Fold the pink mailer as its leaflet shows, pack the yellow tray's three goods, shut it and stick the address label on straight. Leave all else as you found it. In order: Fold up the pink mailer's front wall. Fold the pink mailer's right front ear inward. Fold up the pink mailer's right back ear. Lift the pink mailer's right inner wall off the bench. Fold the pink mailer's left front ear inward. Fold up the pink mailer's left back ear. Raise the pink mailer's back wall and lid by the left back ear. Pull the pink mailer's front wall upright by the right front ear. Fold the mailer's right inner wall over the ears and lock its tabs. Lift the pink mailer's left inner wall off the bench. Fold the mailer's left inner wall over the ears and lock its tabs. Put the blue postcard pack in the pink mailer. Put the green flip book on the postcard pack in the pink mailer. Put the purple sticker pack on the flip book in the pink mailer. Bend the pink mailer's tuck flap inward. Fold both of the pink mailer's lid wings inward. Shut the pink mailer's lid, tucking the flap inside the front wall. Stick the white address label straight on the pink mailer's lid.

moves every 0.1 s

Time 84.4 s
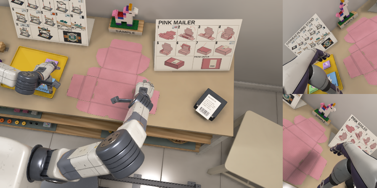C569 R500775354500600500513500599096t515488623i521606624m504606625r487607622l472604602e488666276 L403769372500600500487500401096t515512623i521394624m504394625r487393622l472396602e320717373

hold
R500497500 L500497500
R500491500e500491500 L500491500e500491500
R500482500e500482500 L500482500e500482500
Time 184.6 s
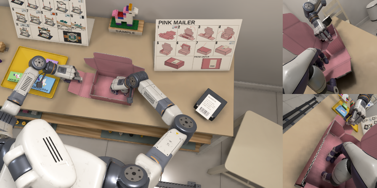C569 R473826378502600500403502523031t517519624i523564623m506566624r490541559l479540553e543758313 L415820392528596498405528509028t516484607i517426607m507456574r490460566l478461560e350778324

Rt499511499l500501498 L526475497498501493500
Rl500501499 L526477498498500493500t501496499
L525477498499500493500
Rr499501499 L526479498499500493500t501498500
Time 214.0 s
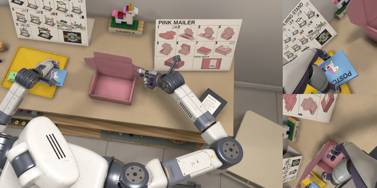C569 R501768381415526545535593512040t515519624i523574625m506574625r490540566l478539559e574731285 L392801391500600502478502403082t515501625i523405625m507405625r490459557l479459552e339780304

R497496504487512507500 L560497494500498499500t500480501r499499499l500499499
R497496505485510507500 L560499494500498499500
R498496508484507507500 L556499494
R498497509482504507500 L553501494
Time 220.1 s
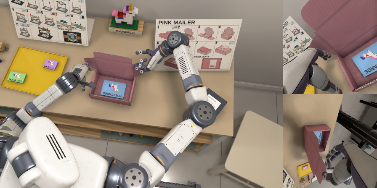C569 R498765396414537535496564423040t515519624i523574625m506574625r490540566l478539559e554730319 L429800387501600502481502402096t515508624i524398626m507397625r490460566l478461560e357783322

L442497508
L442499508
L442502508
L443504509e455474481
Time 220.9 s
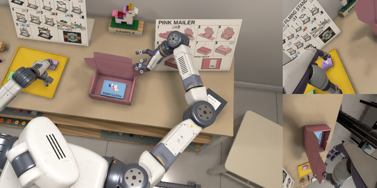C569 R498765396414537535496564423040t515519624i523574625m506574625r490540566l478539559e554730319 L382802394501600502481502402096t515508624i524398626m507397625r490460566l478461560e322764307

L442508509
L442507509
L441507509500499501500
L442507509
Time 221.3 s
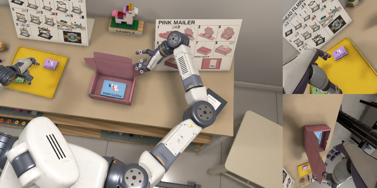C569 R498765396414537535496564423040t515519624i523574625m506574625r490540566l478539559e554730319 L359805397500600502482502402096t515508624i524398626m507397625r490460566l478461560e312751301

L442508509
L442507510
L443507510
L455505508
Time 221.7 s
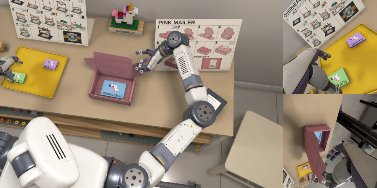C569 R498765396414537535496564423040t515519624i523574625m506574625r490540566l478539559e554730319 L335807401500600502482502402096t515508624i524398626m507397625r490460566l478461560e307741299

L477503503
hold
L500500500
hold
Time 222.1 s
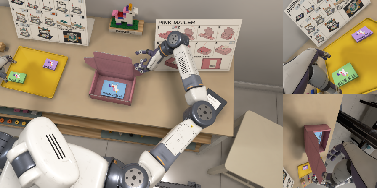C569 R498765396414537535496564423040t515519624i523574625m506574625r490540566l478539559e554730319 L329808402500600502482502402096t515508624i524398626m507397625r490460566l478461560e307740300

L500500500
L501502500t500494500i500505500m500506500
L504511499t500488500i500511500m500512500
L507522499t500489500i500510500m500512500
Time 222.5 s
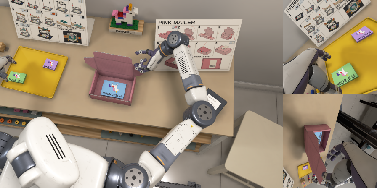C569 R498765396414537535496564423040t515519624i523574625m506574625r490540566l478539559e554730319 L329810402500600502482502402083t515502625i524404626m507403625r490460566l478461560e307741300

L508528499t500498500i500499500m500502500
L507527500t500484500i500507500m499508499r500500498l501499498
L504524500t500494500i500502500m500503500r500500499l501500500
L501521500t501480499i499510500m500510499r500500498l501500498
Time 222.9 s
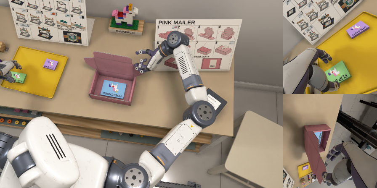C569 R498765396414537535496564423040t515519624i523574625m506574625r490540566l478539559e554730319 L332821402500600502482502402062t515489625i524412626m506413625r490460565l479461559e311749300

L500516502t500506499i500500499m500499500r500500501l500500501
L501513503
L501511502t500511500m500496501
hold
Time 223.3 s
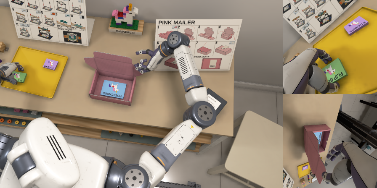C569 R498765396414537535496564423040t515519624i523574625m506574625r490540566l478539559e554730319 L333825402500600502482502402068t515494624i524412625m506412625r490460566l479461559e313753301

Lt500502500
Lt499500500
hold
Lt499494500i500506500m500505500
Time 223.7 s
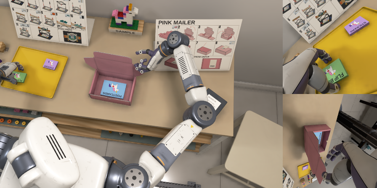C569 R498765396414537535496564423040t515519624i523574625m506574625r490540566l478539559e554730319 L332825403500600502482502402069t516495624i524412625m506412626r490460566l479461560e313753301

hold
Li500506500m500505500
Lt500494500i500505500m500505499
Li500505500m500505499
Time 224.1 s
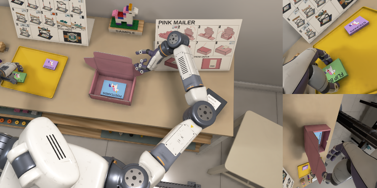C569 R498765396414537535496564423040t515519624i523574625m506574625r490540566l478539559e554730319 L332825402500600502482502402060t515493624i524419625m506418625r490460566l479461560e313753301

Lt500494500i500505500m500505500
Lt500494500i500505500m500504500
Li500505500m500504500
Lt500499500i500499500m500505500
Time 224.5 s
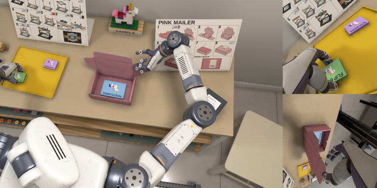C569 R498765396414537535496564423040t515519624i523574625m506574625r490540566l478539559e554730319 L332825402500600502482502402053t515491624i524424625m506423625r490460566l479461560e313753301

Lt500497500i500500501m500500501
Lt500490500i500503500m500502500r500500499l500500499
Lt501482499i499508499m500506498r500500497l500500497
Lt501478498i499509498m500508497l501500497
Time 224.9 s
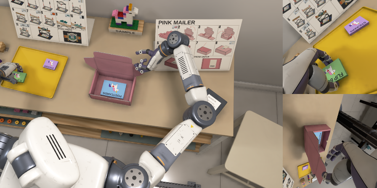C569 R498765396414537535496564423040t515519624i523574625m506574625r490540566l478539559e554730319 L332825402500600502482502402051t515490624i524424626m506424625r490460565l478461558e313753301

Lr500500497
Lt501478497i499510498m500509498r500500497l501499498
Ll501500498
L500502501r500500497l500500498
Lr500500497l500500498
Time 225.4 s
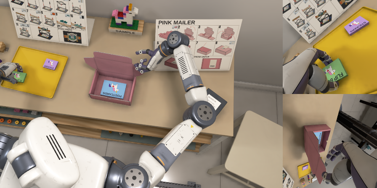C569 R498765396414537535496564423040t515519624i523574625m506574625r490540566l478539559e554730319 L332825403500600502482502402050t515489624i523425625m507424625r490460560l479460554e313753301

hold
Lr500499497l500499498
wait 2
Lr500499499l500499499
L500500500
L500495500
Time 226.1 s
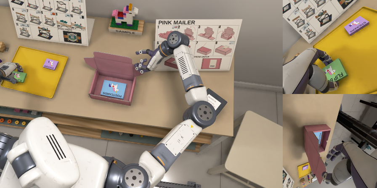C569 R498765396414537535496564423040t515519624i523574625m506574625r490540566l478539559e554730319 L332825403500600502482502402050t515489624i523424625m507424625r490458557l478459551e313753301

L500487500t502479497r499499499
L500476501
L500468500
L502464499
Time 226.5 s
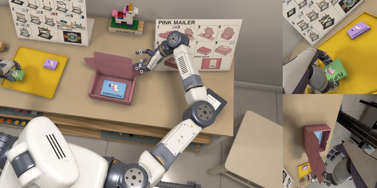C569 R498765396414537535496564423040t515519624i523574625m506574625r490540566l478539559e554730319 L332817403500600502482502402050t515489624i523424625m507424625r490458556l478458551e310748301

L505460499
L514463498
L527473496
L542484493
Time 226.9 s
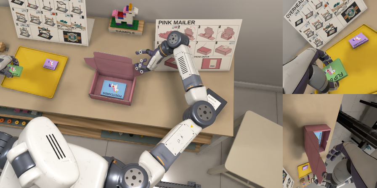C569 R498765396414537535496564423040t515519624i523574625m506574625r490540566l478539559e554730319 L338803402500600502482502402050t515489624i523424625m507424625r490458556l478458551e307740300

L553492492
L558497491
L560498491500501499500
L560498491
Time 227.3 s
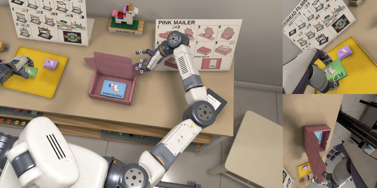C569 R498765396414537535496564423040t515519624i523574625m506574625r490540566l478539559e554730319 L360801398500600502482502402050t515489624i523424625m507424625r490458556l478458551e311749303

L560499490
L559498490
L560498490
L560498491
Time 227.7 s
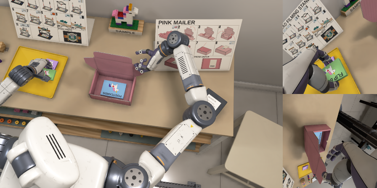C569 R498765396414537535496564423040t515519624i523574625m506574625r490540566l478539559e554730319 L385800395500600502482502402050t515489624i523424625m507424625r490458556l478458551e322763310

L560499490
L559499490
L559499491
L557500492
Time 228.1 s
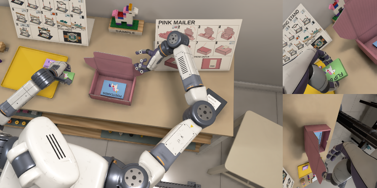C569 R498765396414537535496564423040t515519624i523574625m506574625r490540566l478539559e554730319 L409800391500600502481502402050t515489624i523424625m507424625r490458556l478458551e339775318

L553501493
L550502493
L548502494
L548503494t502479497i500509499m499510497r500499500
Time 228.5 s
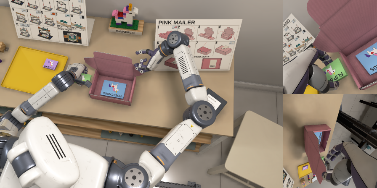C569 R498765396414537535496564423040t515519624i523574625m506574625r490540566l478539559e554730319 L430800388500600502481502402050t515489624i523424625m507424625r490458556l478458551e357782324

L549503494
L549503494e541504511
L549503495
L548503495
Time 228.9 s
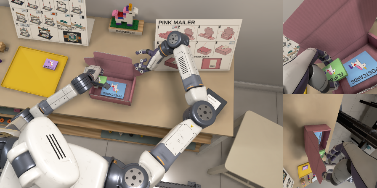C569 R498765396414537535496564423040t515519624i523574625m506574625r490540566l478539559e554730319 L450802386500600502481502402050t516489624i524424625m506424625r490457556l478458551e374784328

L548503494
L539501495
L521501497
hold
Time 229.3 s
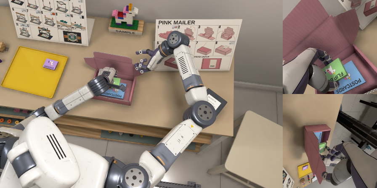C569 R498765396414537535496564423040t515519624i523574625m506574625r490540566l478539559e554730319 L465802385500600502481502402050t516489624i524424625m506424625r490457556l478458551e388784329

hold
hold
hold
hold
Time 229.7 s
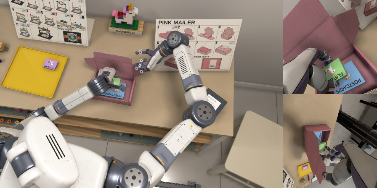C569 R497765396414537535496564423040t515519624i523574625m506574625r490540566l478539559e554730319 L465803385501600502481502402050t516489624i524424625m506424625r490457556l478458551e387784329

L500513500
L500526500
L499533500
L500532500e494504493
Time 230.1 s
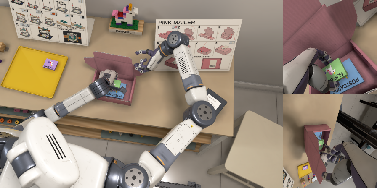C569 R498765396414537535496564423040t515519624i523574625m506574625r490540566l478539559e554730319 L465811385500600502481502402050t516489624i524424625m506424625r490457556l478458551e386786327

L500528500
L500523500
L500517499
L500512499
